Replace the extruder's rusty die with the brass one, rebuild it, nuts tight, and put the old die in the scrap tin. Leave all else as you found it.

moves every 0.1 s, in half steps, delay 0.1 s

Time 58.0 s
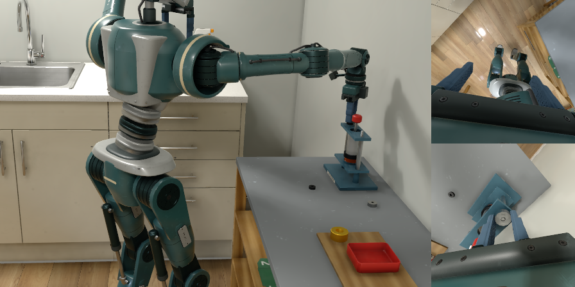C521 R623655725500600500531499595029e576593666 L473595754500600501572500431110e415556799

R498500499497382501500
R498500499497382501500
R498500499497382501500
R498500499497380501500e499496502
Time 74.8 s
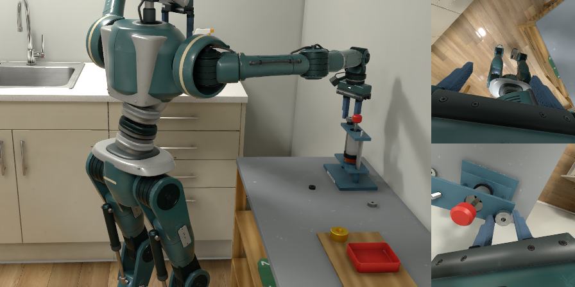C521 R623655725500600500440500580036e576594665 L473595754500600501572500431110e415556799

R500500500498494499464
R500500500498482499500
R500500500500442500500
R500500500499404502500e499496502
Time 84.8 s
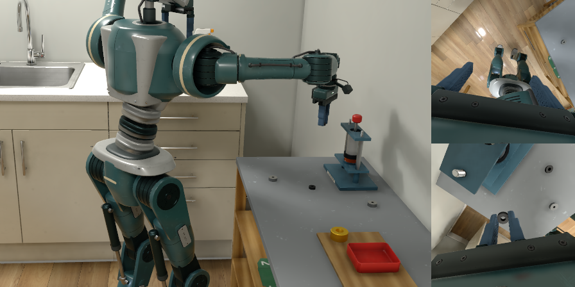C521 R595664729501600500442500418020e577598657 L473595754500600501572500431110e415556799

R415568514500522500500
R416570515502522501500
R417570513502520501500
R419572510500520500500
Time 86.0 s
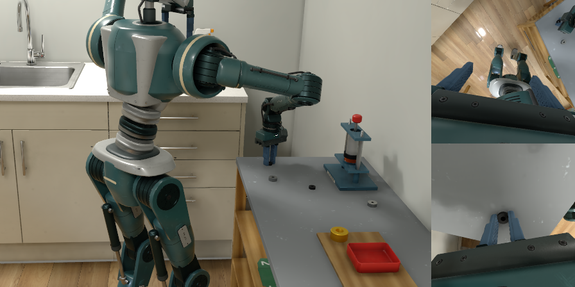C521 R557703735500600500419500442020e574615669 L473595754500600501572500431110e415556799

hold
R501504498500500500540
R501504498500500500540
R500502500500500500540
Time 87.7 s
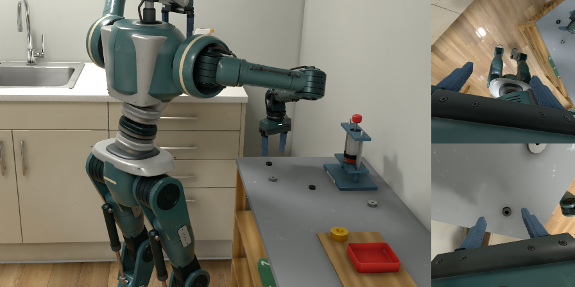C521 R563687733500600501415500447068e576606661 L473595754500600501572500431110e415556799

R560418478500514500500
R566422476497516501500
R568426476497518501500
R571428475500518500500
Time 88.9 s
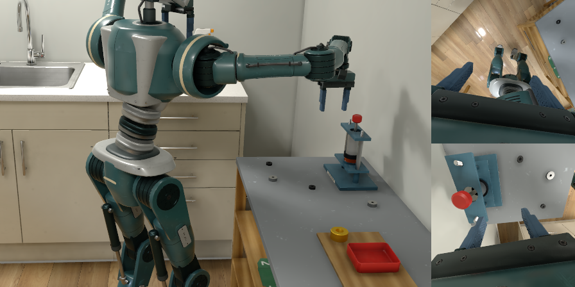C521 R610641715499600500402499482068e577589648 L473595754500600501572500431110e415556799

R576490471501512498500
R552514480500508500500
R527530490498506499500
R509524496
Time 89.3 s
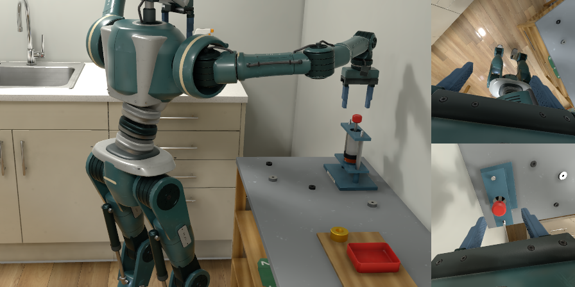C521 R623641709499600500401499489068e577590651 L473595754500600501572501431110e415556799

hold
hold
hold
hold
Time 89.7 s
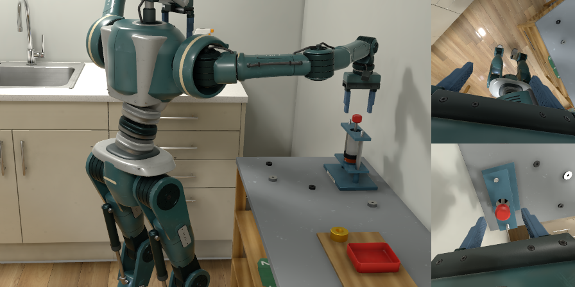C521 R624643709500600500400500490068e577590651 L473595754500600501572500431110e415556799

R502526501
R502552501
R500568500
R500568500
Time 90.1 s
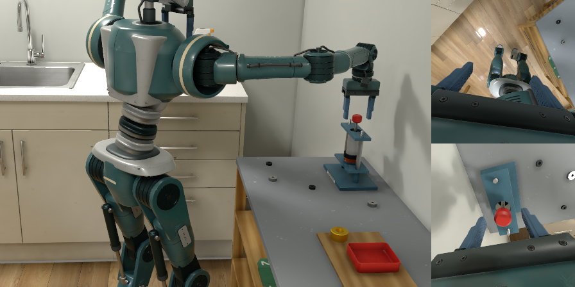C521 R624652709500600500400500490068e577594651 L473595754500600501572500431110e415556799

R500554500
R500534500
R500516500
hold
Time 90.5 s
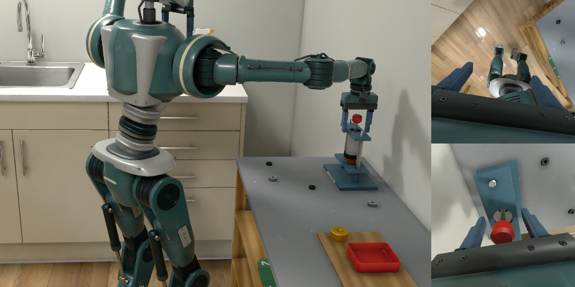C521 R624660709500600500400500490068e577598651 L473595754500600501572500431110e415556799

hold
R498498499500500500460
R500498500500500500460
R500500500500500500460
R500500500500500500460
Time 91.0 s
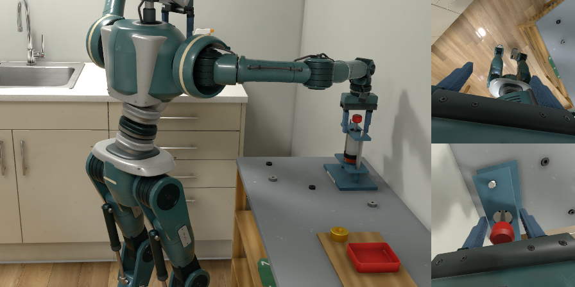C521 R624660709500600500400500490054e577597651 L473595754500600501572500431110e415556799

R500500500500500500490
R500500500500500500490
R500498500500500500490
R500488500
R500474500
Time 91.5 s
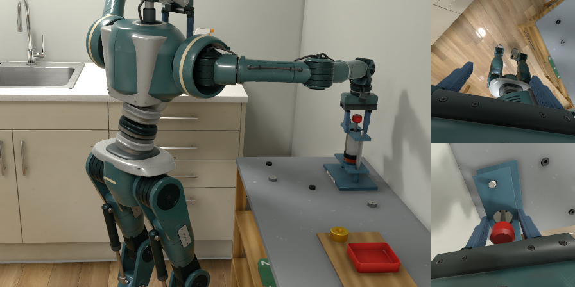C521 R624660709500600500400500490053e577597651 L473595754500600501572500431110e415556799

R499462502
R499454502
R500440500
R497424501
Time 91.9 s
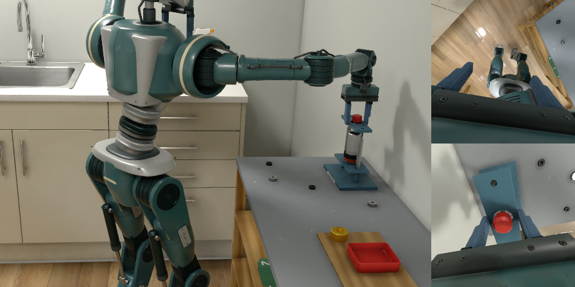C521 R624650709500600500400500490053e577594651 L473595754500600501572500431110e415556799

R486428503500506500500
R470444510500512500500e496472491
R446478519500516500500e497486482
R425510525500518500500e499500478
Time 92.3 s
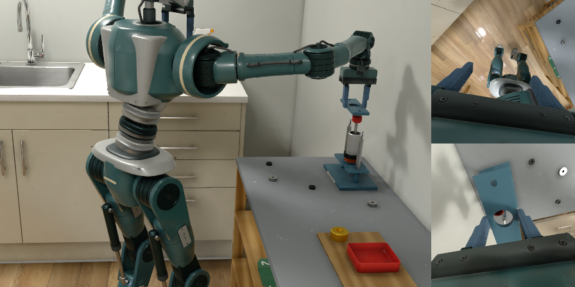C521 R618638711500600500400500498053e577589648 L473595754500600501572500431110e415556799

R416538527500522500500e500510481
R419552526502526501500e500512488
R425562525502526501500
R427566524502528501500
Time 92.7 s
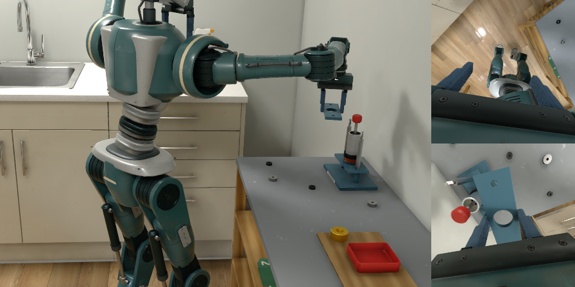C521 R600649717501600500401501516053e576591645 L473595754500600501572500431110e415557799

R430570523500528500500
R435574522499528502500
R439578519500528500500
R442580519502528501500
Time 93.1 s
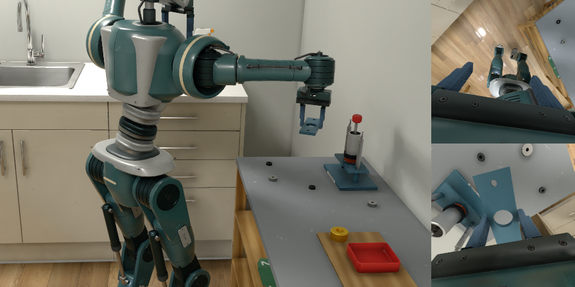C521 R586665722500600500407501537053e577597648 L473595754500600501572500431110e415557799

R447584517502528501500
R453586516500526500500
R460590513500524500500
R466592510500522500500
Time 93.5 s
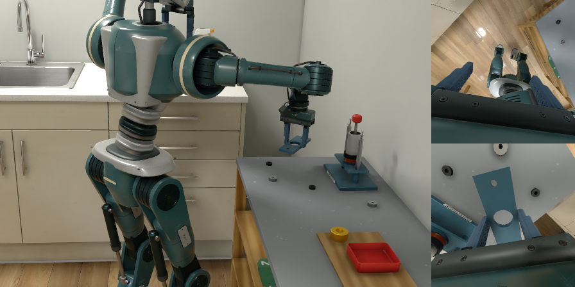C521 R575685725500600500416500555053e577605654 L473595754500600501572500431110e415557799

R478586505500520500500e494532525
R489572503501516498500
R497552501
R498534499
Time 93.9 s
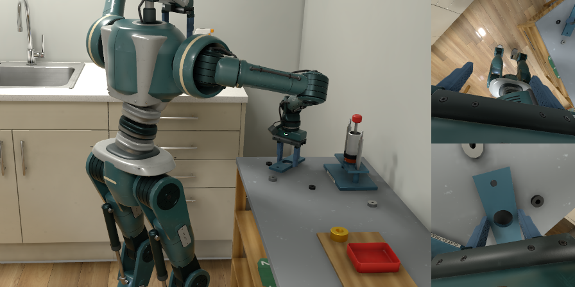C521 R572701726500600500423500564053e576612659 L473595754500600501572500431110e415556799

R500516500
hold
hold
hold
R500504500500500500515
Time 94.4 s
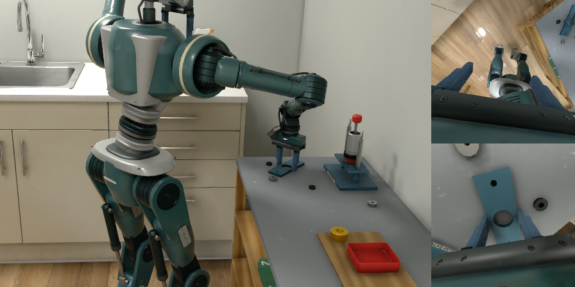C521 R572703726500600500423500564053e575613660 L473595754500600501572500431110e415556799

hold
hold
hold
R500494500
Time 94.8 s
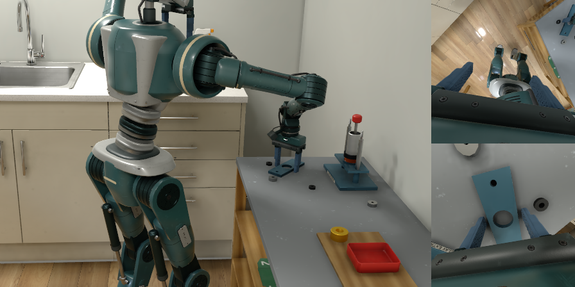C521 R572703726500600500423500564068e575613660 L473595754500600501572500431110e415556799

R500484500
R501464498500498500500
R503446499500494500500
R505426499500486500500
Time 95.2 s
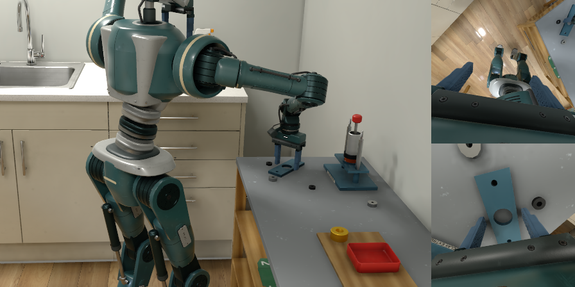C521 R572698726500600500422500563068e576610658 L473595754500600501572500431110e415556799

R508410498500480500500
R515402495500478500500
R523400493500476500500
R531402491499474502500
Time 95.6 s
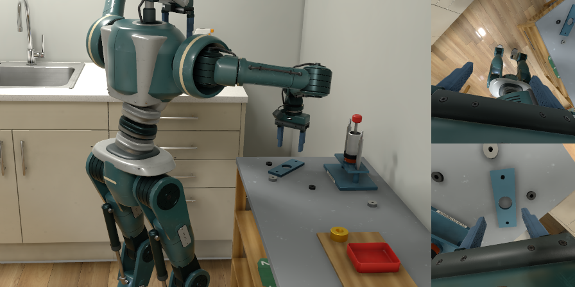C521 R575678725500600501414500550068e577601652 L473595754500600501572500431110e415556799

R539406489499472502500e501458479 Le500500500
R549412485498472499500
R558418481498472499500
R567426477499472502500
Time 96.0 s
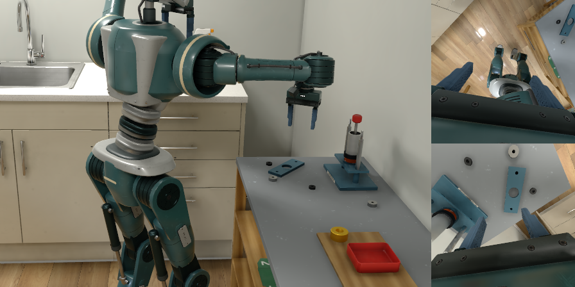C521 R584658722501600500405501531068e577593647 L473595754500600501572500431110e415556799

R575434475499472502500
R582444472500472500500
R588456471500472500500
R593468470498474499500
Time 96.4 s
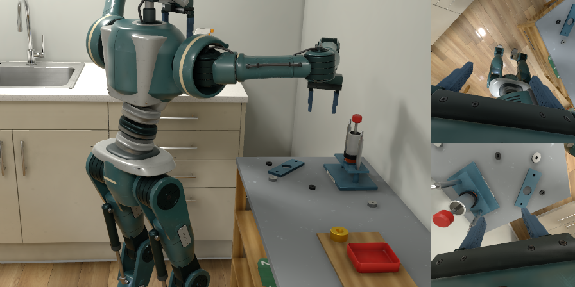C521 R601644717500600500401500510068e576590646 L473595754500600501572500431110e415556799

R596480469498476499500
R586492473501480498500
R569504478501484498500
R544508485498490499500
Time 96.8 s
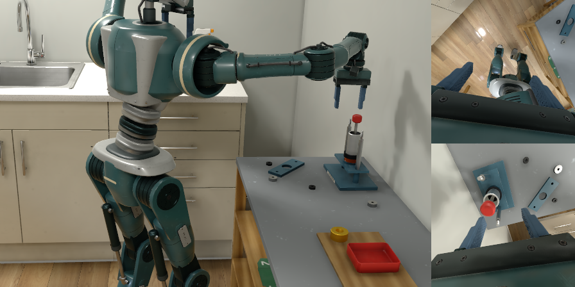C521 R620640710499600501400500494068e577590650 L473595754500600501572500431110e415556799

R519504495
hold
R500500500
hold
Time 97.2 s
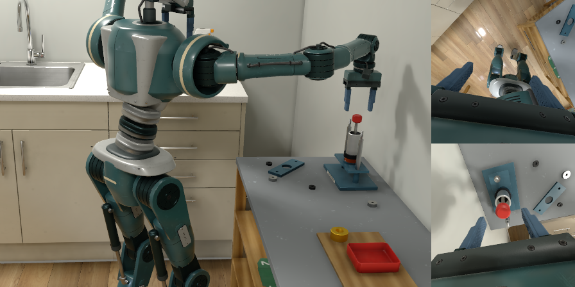C521 R624641709500600500400500491068e577590651 L473595754500600501572500431110e415556799

R500514500501500498478
R500538500
R500548500
R502540501
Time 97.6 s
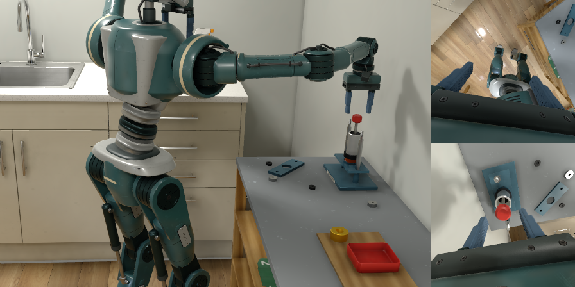C521 R624646709500600500400500491052e577593650 L473595754500600501572500431110e415556799

R500524500
hold
hold
R500500500
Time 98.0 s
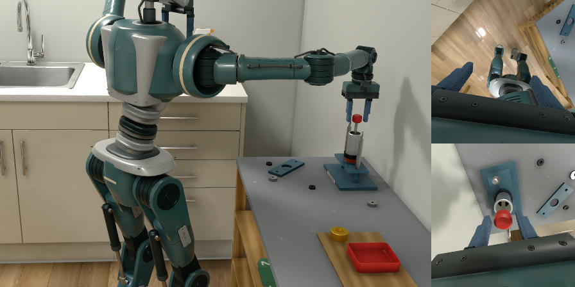C521 R624651709500600500400500491046e577594650 L473595754500600501572500431110e415556799

hold
R500500500500500500460
R500500500500500500460
R500500500500500500460
R500500500500500500467
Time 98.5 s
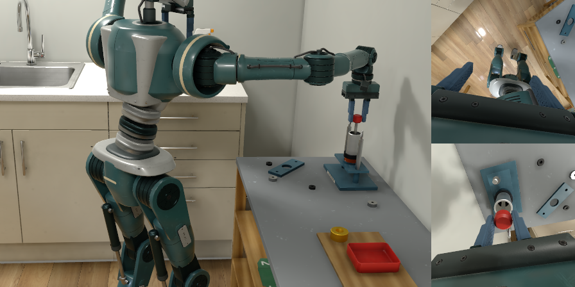C521 R624651709500600500400500491031e577594650 L473595754500600501572500431110e415556799

hold
hold
R500494500
R500482500
R499462502e499478502
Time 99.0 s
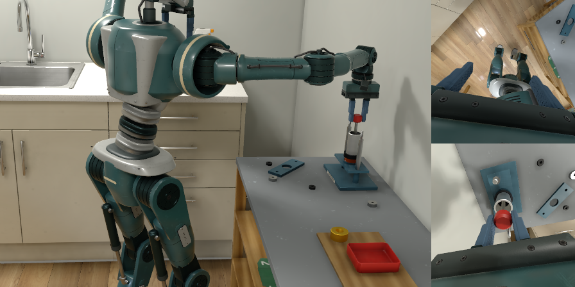C521 R624649709500600500400500491031e577594650 L473595754500600501572500431110e415556799

R499442502
R500422500
R500408500
R500402493
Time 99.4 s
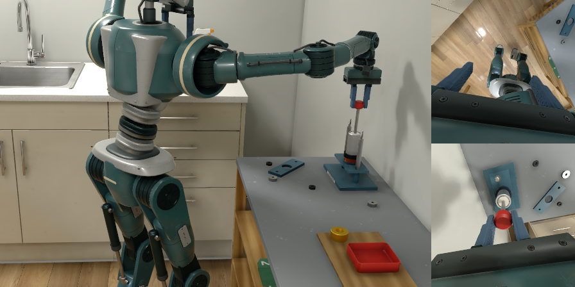C521 R624633709500600500400501491031e576587651 L473595754500600501572500431110e415556799

R497402477
R494418452
R488444423
R487482406
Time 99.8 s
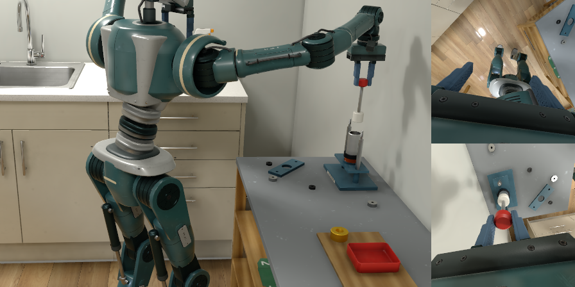C521 R623616699501600500400501491031e575581644 L473595754500600501572500431110e415556799

R488518404
R488548411
R490568424
R490582438499500502500
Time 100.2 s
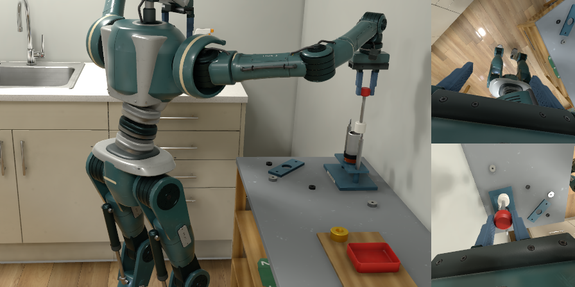C521 R620625680501600500400501491031e571588625 L473595754500600501572500431110e415556799

R493590449
R496596460
R495600469
R495602478
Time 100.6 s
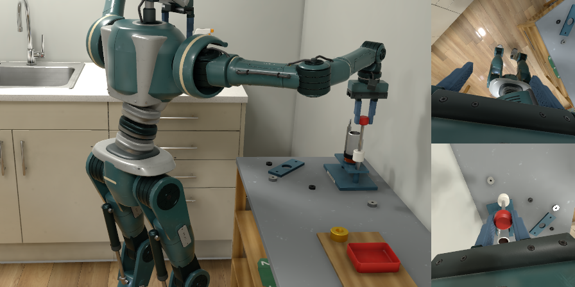C521 R619646671500600500400500491031e567594616 L473595754500600501572500431110e415556799

R498604485
R499596490e500508500 Le500500500
R499582495
R500562500
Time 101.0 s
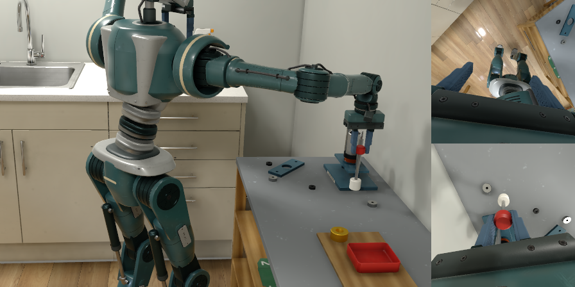C521 R619667668500600500400500491031e567597615 L473595754500600501572500431110e415556799

R498544499
R501524498
hold
R500504500
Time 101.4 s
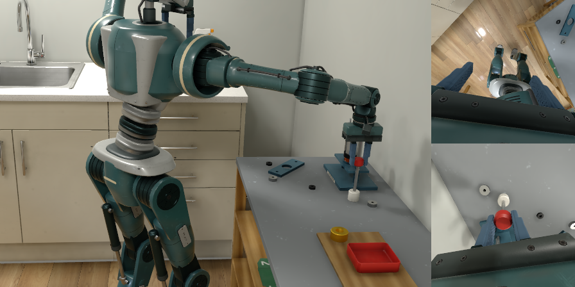C521 R619673668500600500400500491031e568598617 L473595754500600501572500431110e415556799

hold
hold
R500504500500500500540
R500504500500500500540
R500504500500500500539
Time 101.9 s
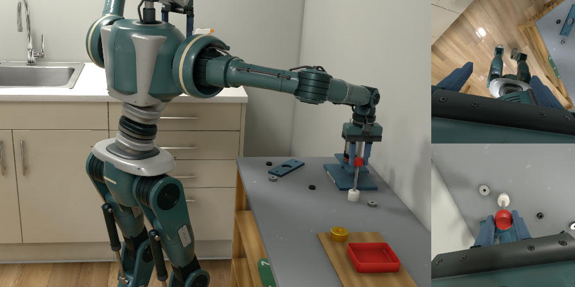C521 R619673668500600500400500491042e568598617 L473595754500600501572500431110e415556799

hold
R500498500
hold
hold
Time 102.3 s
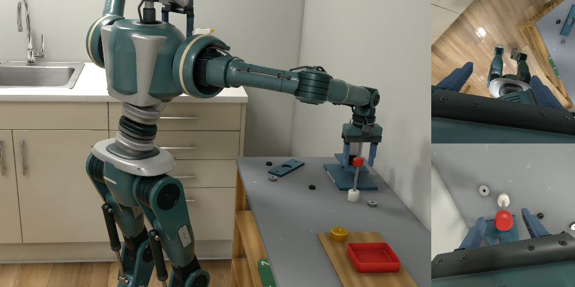C521 R619673668500600500400500491072e568598617 L473595754500600501572500431110e415556799

hold
R500496500
R500488500
R500478500
R500466500
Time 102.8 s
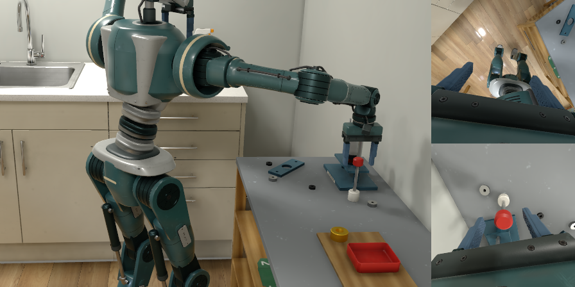C521 R619671668500600500400500491072e568598616 L473595754500600501572500431110e415556799

R501456510
R503448525
R507452551
R510464573
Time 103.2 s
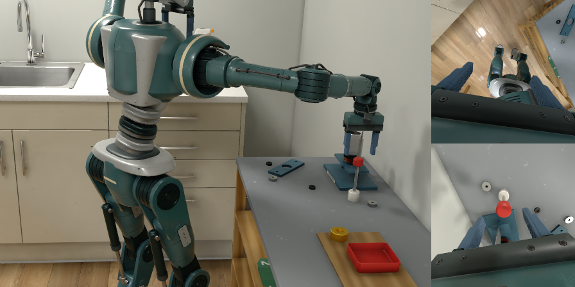C521 R619661672501600500400501491072e569596619 L473595754500600501572500431110e415556799

R512478589
R513488594
R513496594e524492584
R513500594e519494589
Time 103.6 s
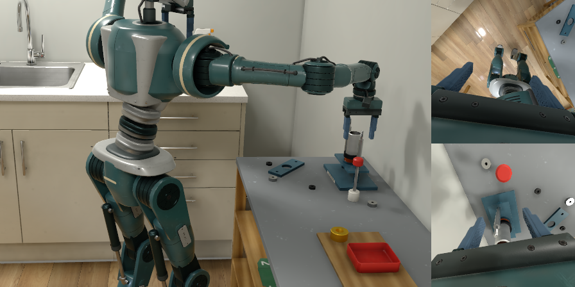C521 R622657691500600500400500491072e575594636 L473595754500600501572501431110e415556799

R512502584e513496583
R508506568
R506504544
R503502518
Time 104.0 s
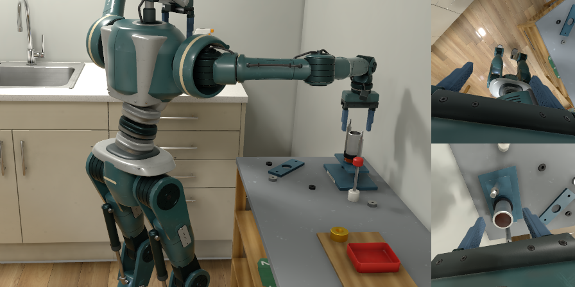C521 R624658708500600500400500491072e577594651 L473595754500600501572500431110e415556799

hold
hold
hold
hold
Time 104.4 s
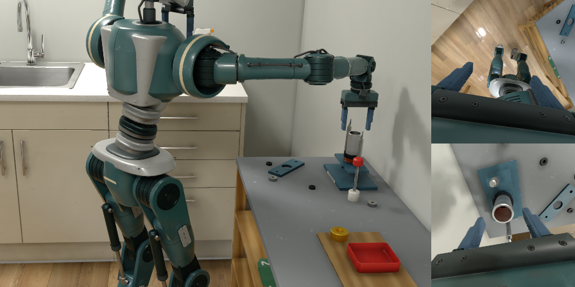C521 R624658709500600500400500491072e577594651 L473595754500600501572500431110e415556799

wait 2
R500520500
R500542500
R500560500
R500568500
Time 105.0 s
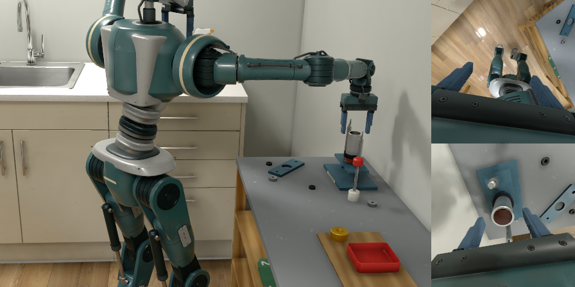C521 R624664709500600500400500491072e577598652 L473595754500600501572500431110e415556799

R500568500
R502558501
R500544500
R500530500
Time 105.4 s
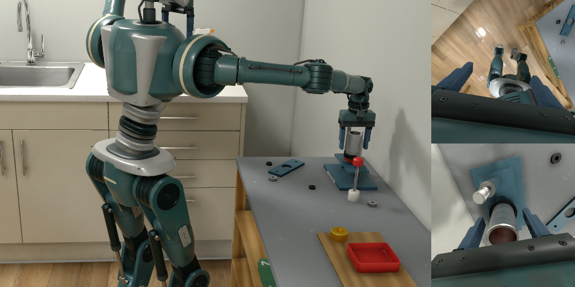C521 R624678709500600500400500491072e577603654 L473595754500600501572500431110e415556799

R500516500
hold
hold
hold
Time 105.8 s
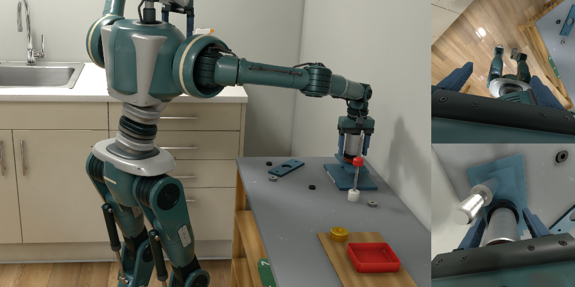C521 R624681709500600500400500491072e577604655 L473595754500600501572500431110e415556799

R500498500500498500460
R500500500500498500460
R500500500500500500460
R500500500500500500460
R500500500500500500490
